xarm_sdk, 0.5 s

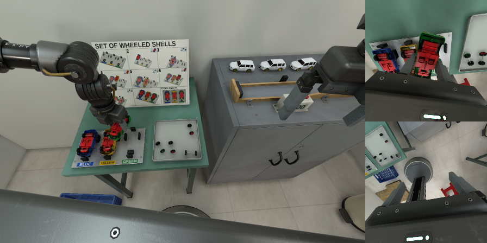R 332 -221 383, 0 0 -100, 0 -100 0, 110. L 436 305 95, 1 0 -100, -17 -99 0, 50. Camera 122 9 616, 58 7 -81, 12 -99 0
right.set_servo_cartesian([331.9, -221.2, 383.2, 180.0, 0.0, 0.0])
right.set_gripper_position(850)
left.set_servo_cartesian([436.0, 305.1, 95.4, -179.9, -0.3, -9.5])
left.set_gripper_position(385)

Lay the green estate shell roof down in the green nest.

right.set_servo_cartesian([332.0, -221.5, 383.3, 180.0, 0.0, 0.0])
left.set_servo_cartesian([410.4, 264.1, 73.6, -180.4, -0.1, 10.7])
left.set_gripper_position(353)
